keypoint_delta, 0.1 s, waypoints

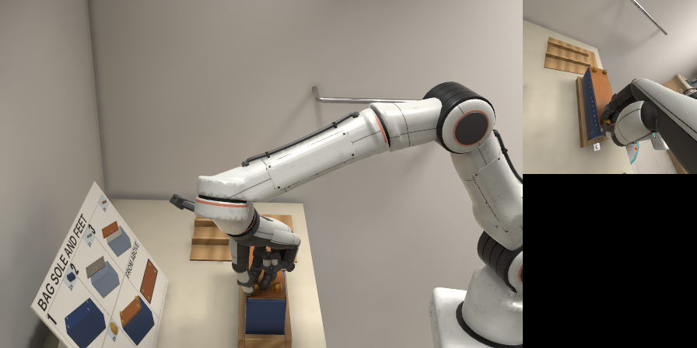R 14 723 966, -1 100 0, 58 0 81, 9, tips 22 51 176, 34 79 178, 8 83 178, -13 57 85, -31 57 77. Base. Camera 862, 2 45 89, 100 -4 0

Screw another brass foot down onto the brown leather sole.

R503497498517501489478501509t500499500i500501500m500503500r500500500l500500500 B499500500
